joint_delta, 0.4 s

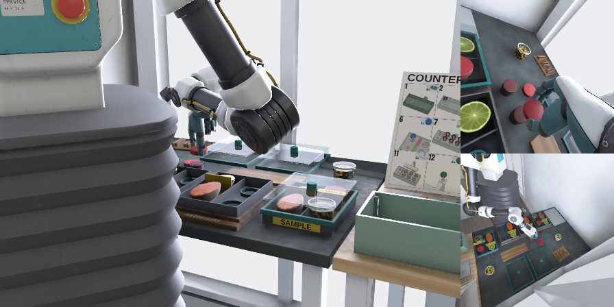R joints -12 32 112 15 -58 24, 413 -377 78, 8 -1 -100, 98 -16 8, 39, tips 15 18 124, 24 72 125, 6 72 125, -10 43 57, -22 42 52. Torso joints 392. Base. Camera -807 33 439, 89 -36 -28, -38 -92 -2

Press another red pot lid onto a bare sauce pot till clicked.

R441455486407633526483t506548479i498474492m499474490r500501499l500500499 B500500500
